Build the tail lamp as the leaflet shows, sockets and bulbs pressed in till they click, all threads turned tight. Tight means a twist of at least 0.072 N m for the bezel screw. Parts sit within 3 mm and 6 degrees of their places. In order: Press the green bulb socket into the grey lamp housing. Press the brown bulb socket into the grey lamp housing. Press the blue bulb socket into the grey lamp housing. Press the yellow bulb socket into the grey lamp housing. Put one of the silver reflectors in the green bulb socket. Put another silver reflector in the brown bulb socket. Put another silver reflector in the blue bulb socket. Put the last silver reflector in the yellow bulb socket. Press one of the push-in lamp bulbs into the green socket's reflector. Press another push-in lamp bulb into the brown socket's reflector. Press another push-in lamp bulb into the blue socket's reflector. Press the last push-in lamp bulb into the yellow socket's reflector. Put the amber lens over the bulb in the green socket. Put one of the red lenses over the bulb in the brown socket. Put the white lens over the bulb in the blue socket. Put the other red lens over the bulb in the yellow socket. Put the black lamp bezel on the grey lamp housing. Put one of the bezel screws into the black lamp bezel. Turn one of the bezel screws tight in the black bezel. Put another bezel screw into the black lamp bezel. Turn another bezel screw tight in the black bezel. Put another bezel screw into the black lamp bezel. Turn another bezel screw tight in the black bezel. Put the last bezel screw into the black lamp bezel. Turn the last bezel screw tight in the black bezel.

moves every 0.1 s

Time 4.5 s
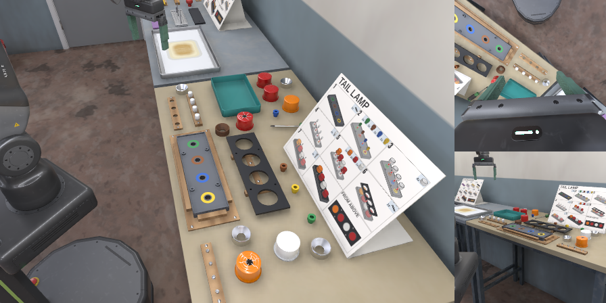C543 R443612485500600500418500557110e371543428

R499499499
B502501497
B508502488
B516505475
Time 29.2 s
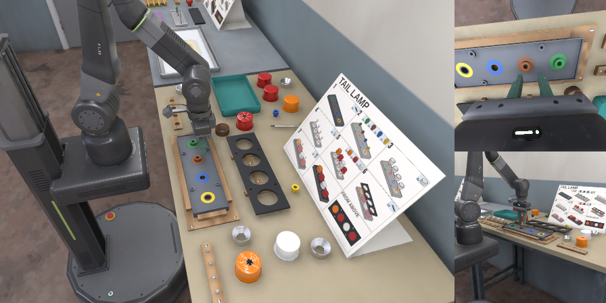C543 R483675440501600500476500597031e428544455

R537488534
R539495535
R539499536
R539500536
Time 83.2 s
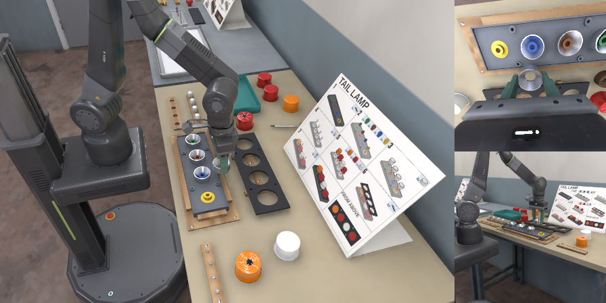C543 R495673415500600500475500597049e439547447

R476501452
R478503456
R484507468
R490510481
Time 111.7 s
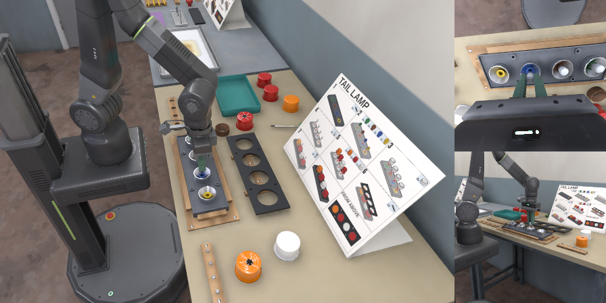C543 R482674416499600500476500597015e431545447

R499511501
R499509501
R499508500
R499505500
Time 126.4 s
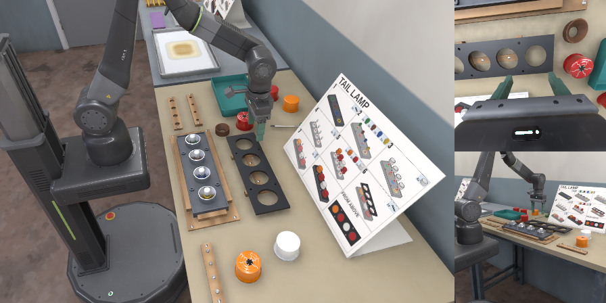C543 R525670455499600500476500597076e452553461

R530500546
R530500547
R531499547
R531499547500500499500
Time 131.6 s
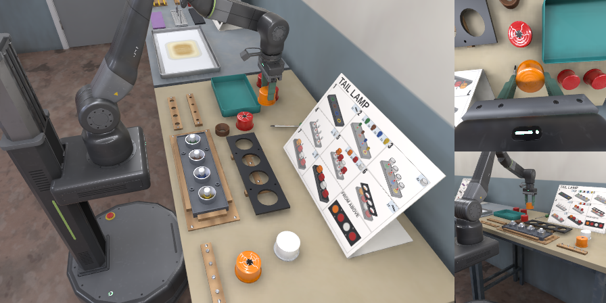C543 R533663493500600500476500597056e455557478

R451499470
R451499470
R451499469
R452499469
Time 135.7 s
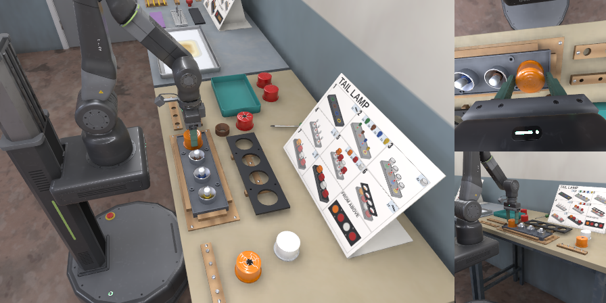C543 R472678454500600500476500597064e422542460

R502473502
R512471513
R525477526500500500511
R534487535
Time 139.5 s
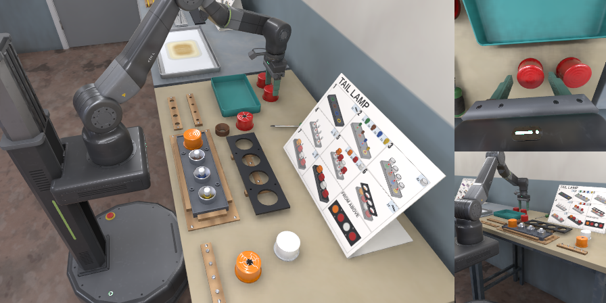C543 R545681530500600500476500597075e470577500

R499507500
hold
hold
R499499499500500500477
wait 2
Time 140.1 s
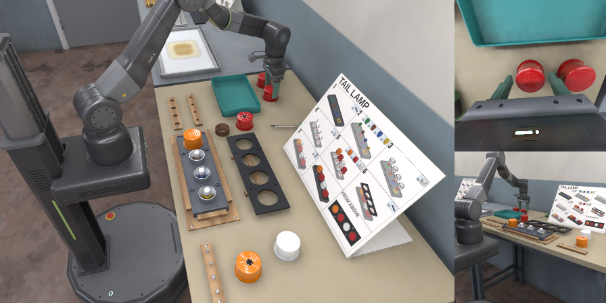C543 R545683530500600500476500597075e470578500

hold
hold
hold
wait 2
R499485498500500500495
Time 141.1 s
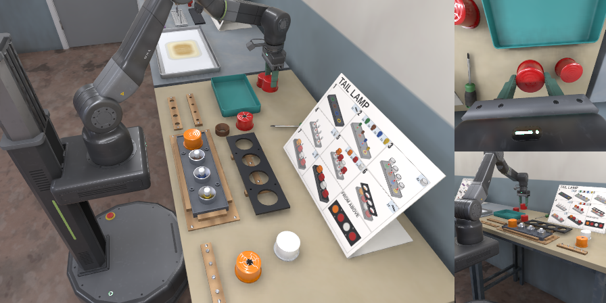C543 R542668526500600500476500597057e464569495

R471478460
R468490455
R467497454
R466500454500500500500
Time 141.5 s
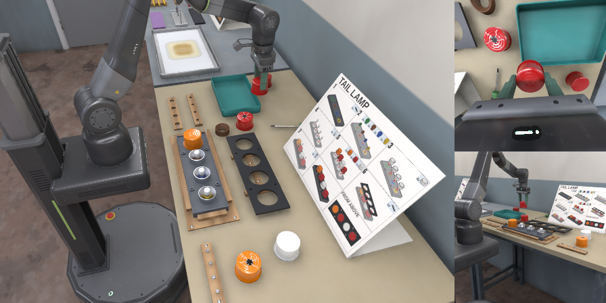C543 R529662508500600500476500597057e452557483

R466499455
R466499455
R466500454
R466500454
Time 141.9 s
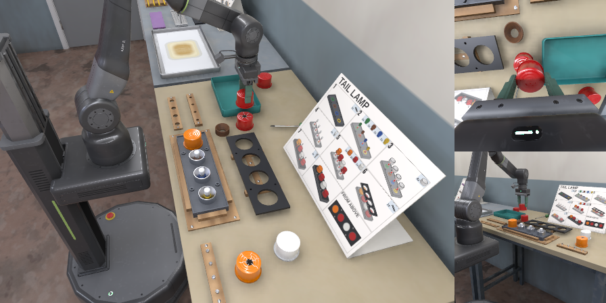C543 R515663488501600500476500597057e441549472

R466499455
R467499455
R467499455
R466499455
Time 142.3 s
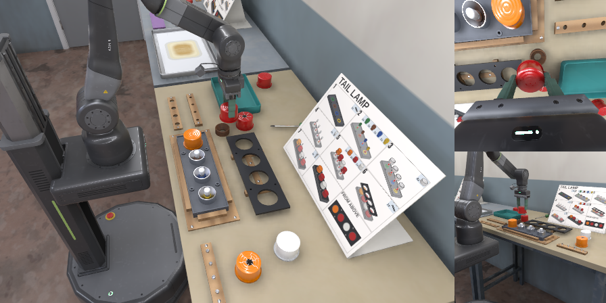C543 R500663468501600501476500597057e429544463

R466499455
R466500454
R467500455
R469501457
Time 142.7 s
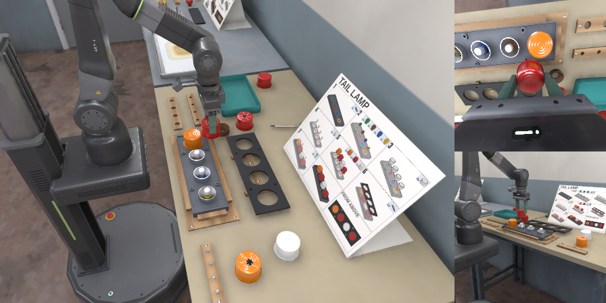C543 R486663448501600501476499597057e418542457

R472503461
R479507471
R488509483
R495507493
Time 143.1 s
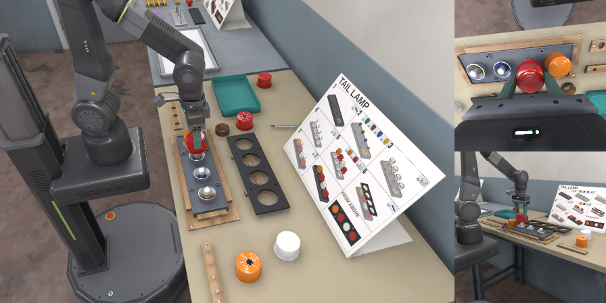C543 R477665435501600500476500597057e414541454

R499502498
hold
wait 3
R500500501
R500501502
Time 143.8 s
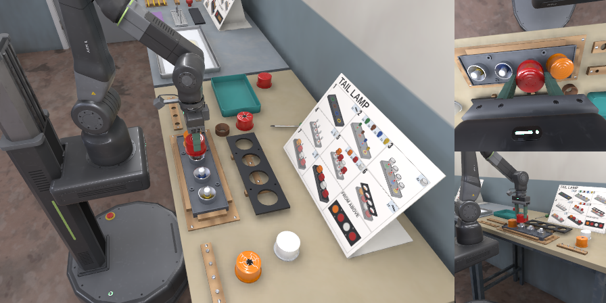C543 R477666435500600500476500597057e415541454

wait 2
R500499500
hold
R500505500
R500515500
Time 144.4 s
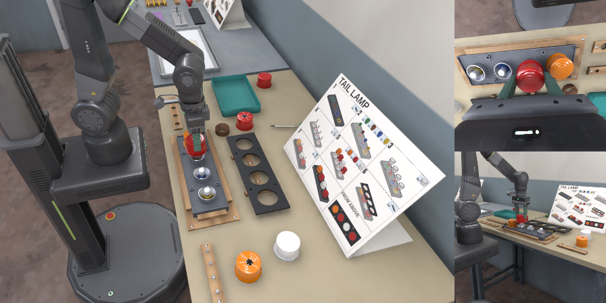C543 R477667435500600500476500597057e416541454

R501520500
R501518501
R500515501
R499515500
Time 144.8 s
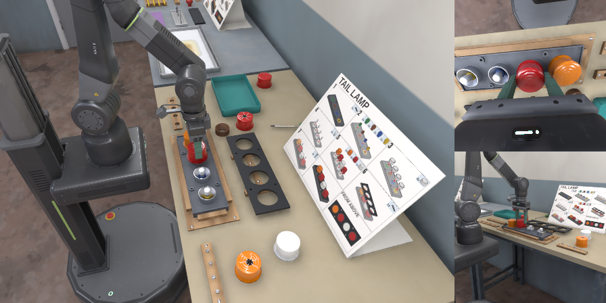C543 R477674435500600500476500597057e424543454

R499511500
R500505500
hold
hold
R499500500500500500510
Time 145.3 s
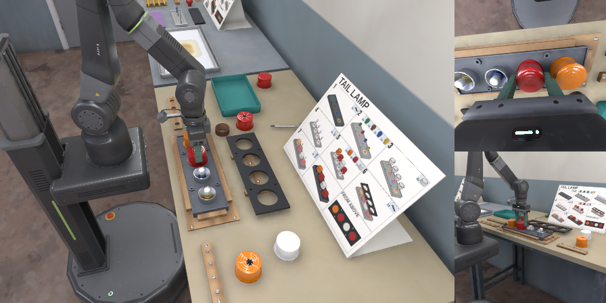C543 R477678435500600500476500597057e427543454

R499500500500500500508
hold
R500500501
hold
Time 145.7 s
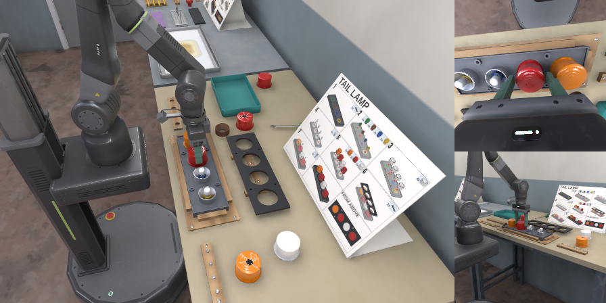C543 R477678435500600500476500597067e427543454

hold
hold
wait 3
R499485500
R502473497
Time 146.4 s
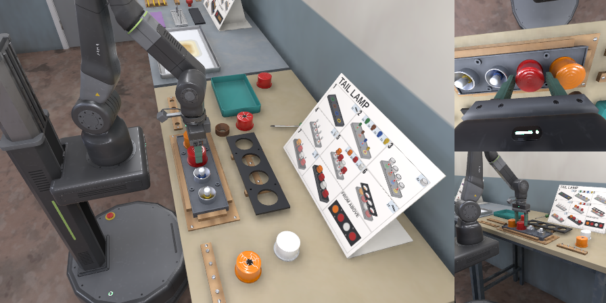C543 R477676435500600500476500597065e425543454

R513474483
R525484468500500500511
R533493459
R534498456
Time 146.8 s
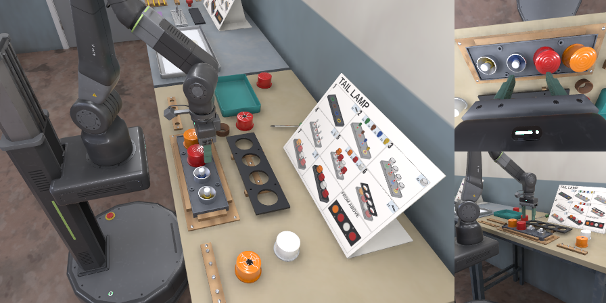C543 R486668424500600500476500597065e427543450

R534500456
R534500456
R534500456
R534499457
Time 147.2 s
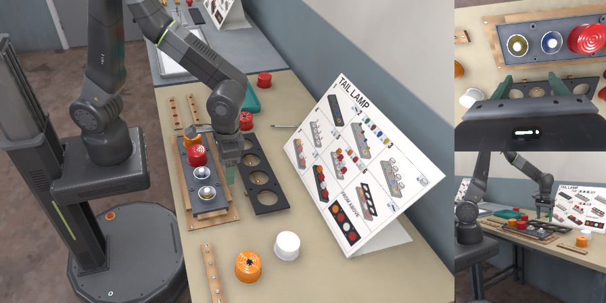C543 R502668404500600501476499597076e442549441

R534499457
R534500457
R534500457
R534499457
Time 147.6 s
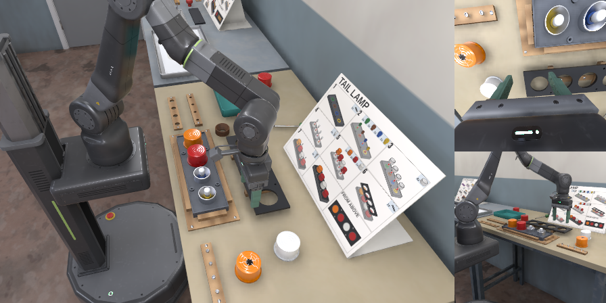C543 R517668386500600500476500597076e455558431

R533499457
R533500458
R532503460
R528506464
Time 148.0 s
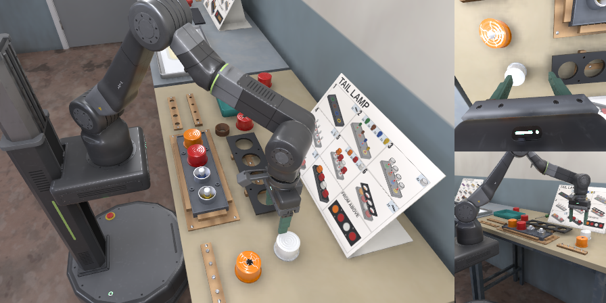C543 R532669367500600500476500597076e467570420

R519510474
R510512486
R504508495
hold
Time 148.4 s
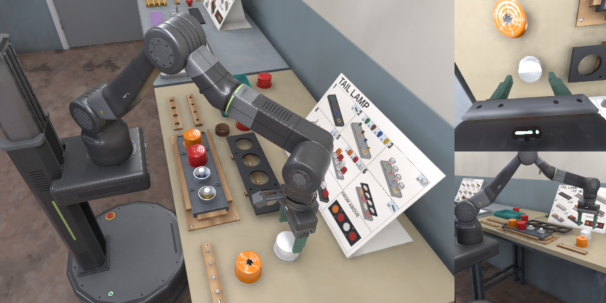C543 R538673359500600500476500597076e473578415

R499499501
hold
hold
hold
R498498501
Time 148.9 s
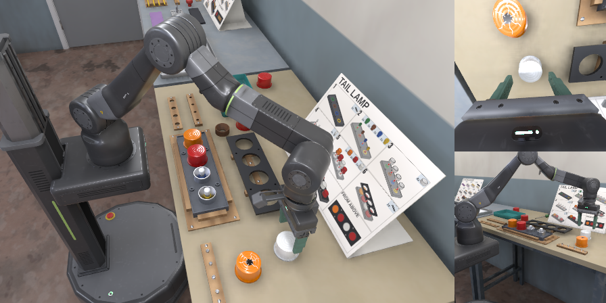C543 R538673359500600500476500597076e473578415

hold
R498498501
hold
hold
R499507501
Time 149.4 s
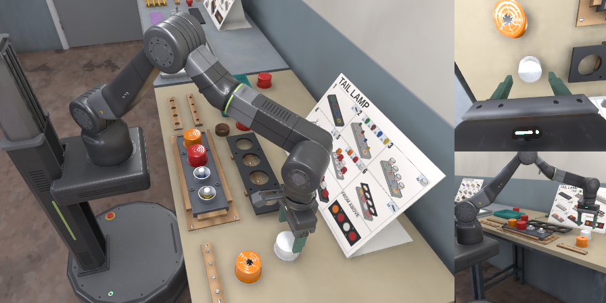C543 R538673359500600500476500597076e473577415

R499516501
R499519501
R499517500
R499513500
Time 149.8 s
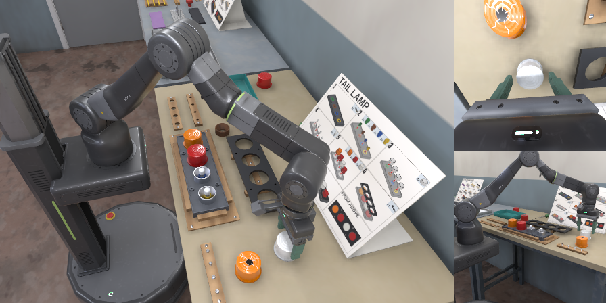C543 R538682359500600500476500597076e475580414

R499509501
R499504501
hold
hold
R498499501500500500477
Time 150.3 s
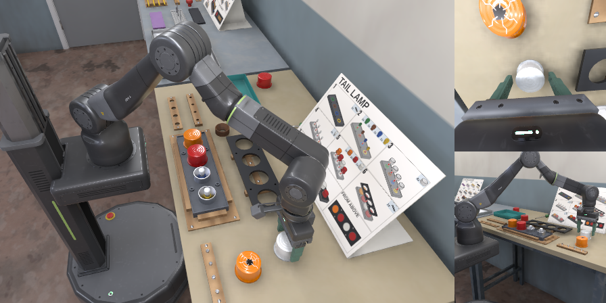C543 R538683359500600500476500597076e476581413

hold
hold
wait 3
R499499500500500500494
hold
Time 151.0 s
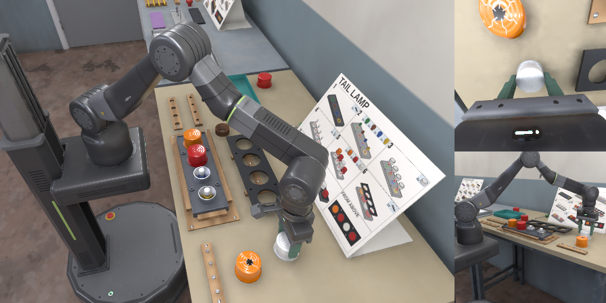C543 R538683359500600500476500597057e476581413

R499499501
hold
hold
R499485501
R497470503
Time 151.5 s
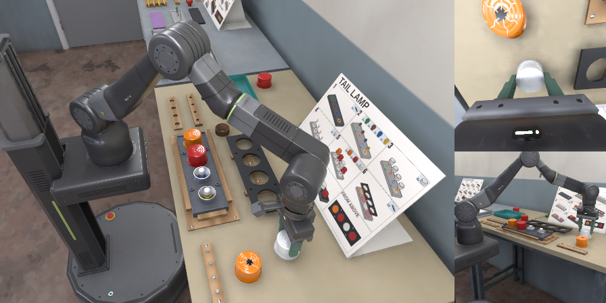C543 R538680360500600500476500597057e475580414

R490458510
R482456518
R473464527
R466478535
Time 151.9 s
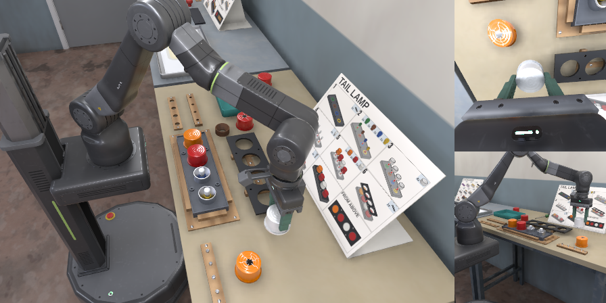C543 R529664368500600500476500597057e465568421

R462490539
R460496540
R460499541
R460499541
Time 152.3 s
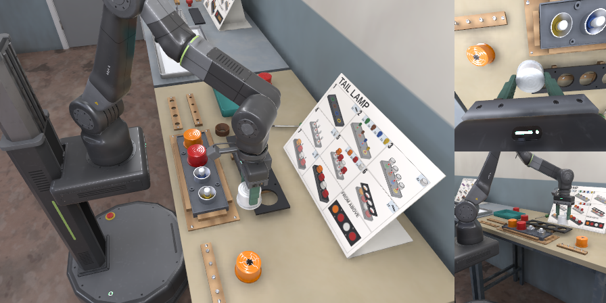C543 R512663386500600500476500597057e451555431

R460499540
R460499540
R460499541
R460499540
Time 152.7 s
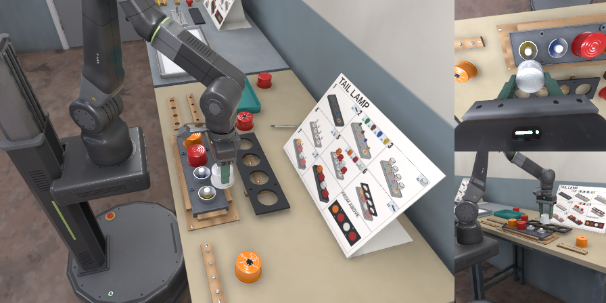C543 R495663403500600500476500597057e436547442

R462501539
R466503535
R475506526
R485509516
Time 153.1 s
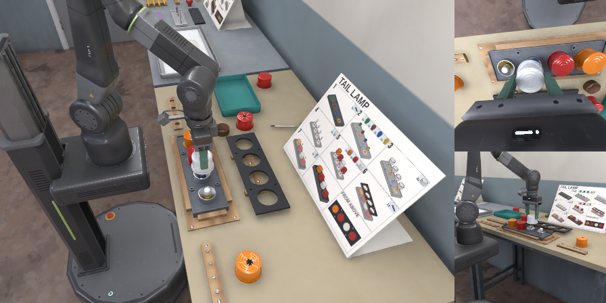C543 R482665416500600500476500597057e424543449

R494507507
hold
hold
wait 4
R500501500
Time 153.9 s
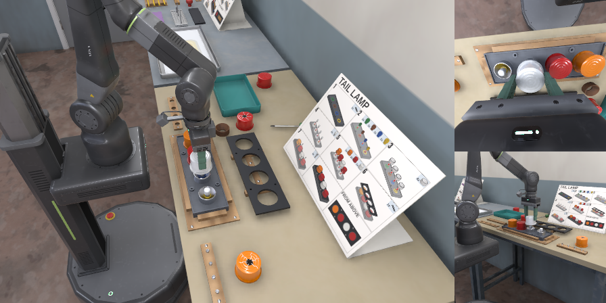C543 R481666416500600500476500597057e424543449

hold
hold
hold
R499509501
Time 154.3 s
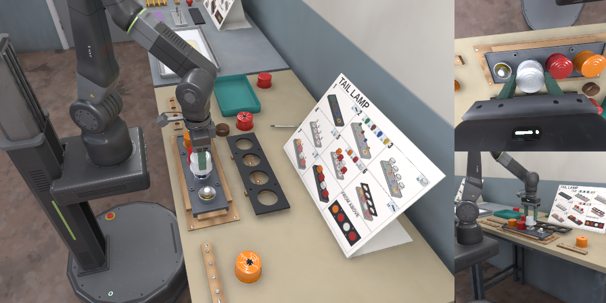C543 R482667416500600500476500597057e424543449

R500519501
R500521501
R500517500
R499514500
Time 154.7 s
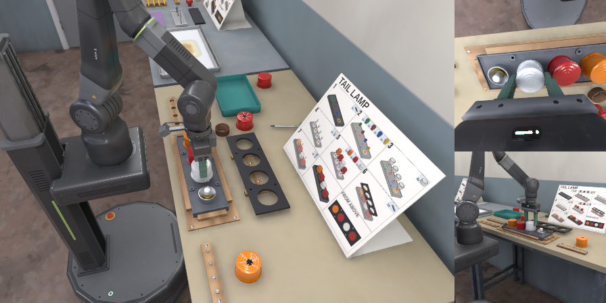C543 R482675416500600500476500597057e431545447

R499513501
R500508501
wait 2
R499500500500500500510
R499500500500500500508
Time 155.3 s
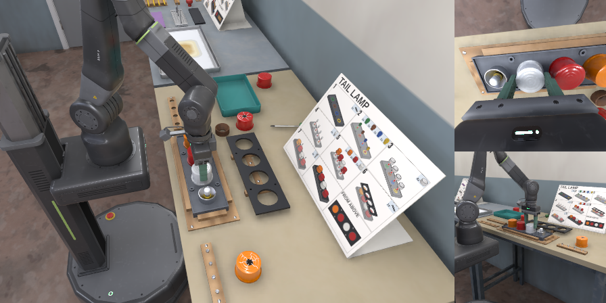C543 R482678416500600500476500597057e434546446

hold
hold
hold
hold
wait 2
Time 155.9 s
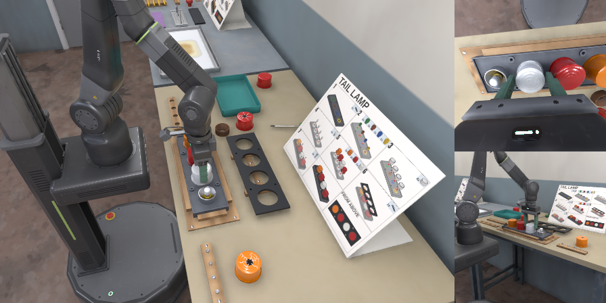C543 R482678416500600500476500597065e434546446

R500486501
R501474504
R507474519
R514483535500500500511
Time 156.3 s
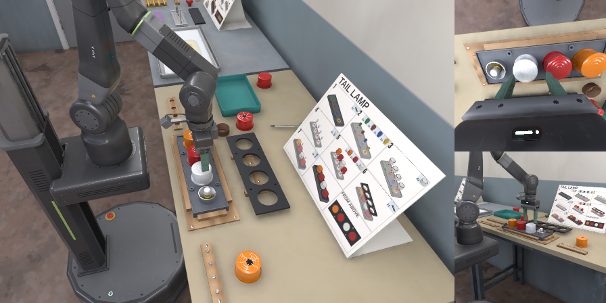C543 R484669422500600500476500597065e427544449

R519491545
R521496548
R522499550
R521500550
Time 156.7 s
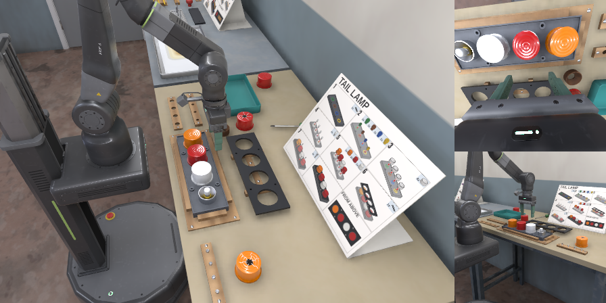C543 R493668442500600500476500597076e428544455

R521500550
R521500549
R522500549
R522501550
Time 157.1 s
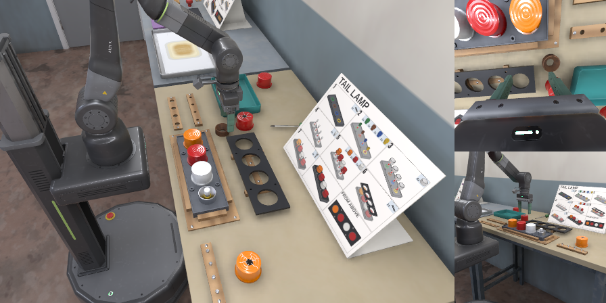C543 R502668464500600500476500597076e433545462

R521501550
R521500549
R521500549
R521500549
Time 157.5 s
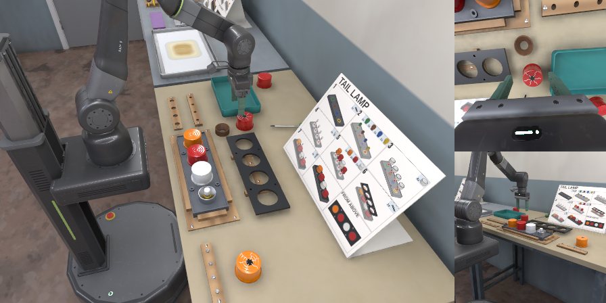C543 R511668485500600500476500597076e441549471

R521500549
R521499549
R521499548
R521500548
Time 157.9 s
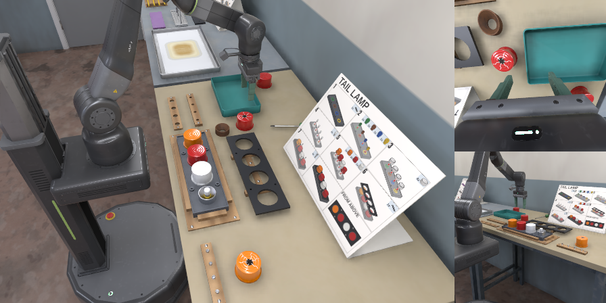C543 R520668507500600500476500597076e448554482

R520500548
R520499548
R521499548
R521499548
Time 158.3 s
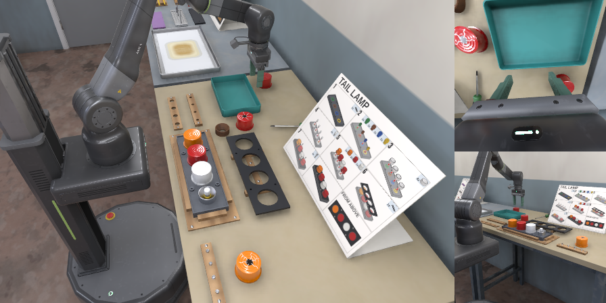C543 R530668528500600500476500597076e455562493

R521500548
R520500548
R519503545
R517506539
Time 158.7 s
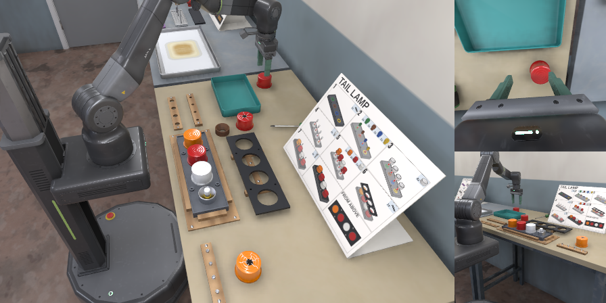C543 R538669549500600500476500597076e462574505

R512510527
R506512514
R502508505
hold
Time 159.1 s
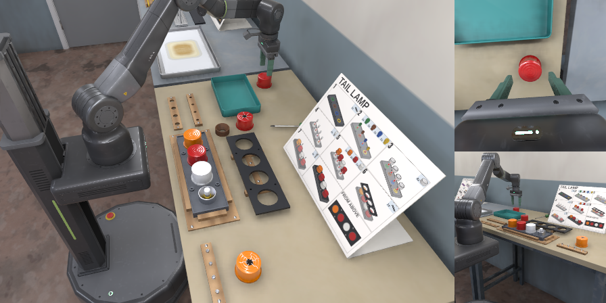C543 R541673555500600500476500597076e466581511

hold
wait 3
R499499497
R499498497
hold
